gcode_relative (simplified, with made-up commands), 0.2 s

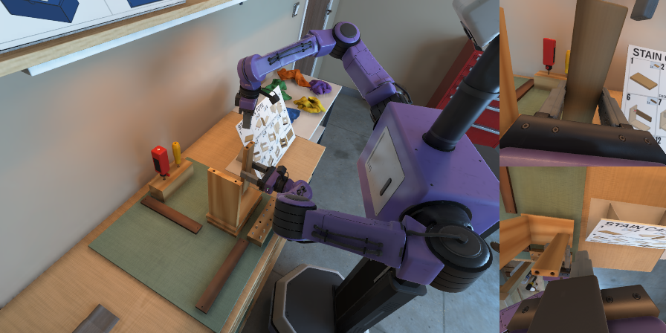R 522 -246 313, 0 0 -100, -2 -100 0, 0. L 490 -158 176, 94 -33 0, -33 -94 0, 55. Base. Camera 425 537 874, 6 -71 -70, -98 -17 9

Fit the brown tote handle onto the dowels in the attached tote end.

T2 G91 G1 X0.1 Y-0.2 Z-4.2 A0.0 B0.0 C0.0 S44.6
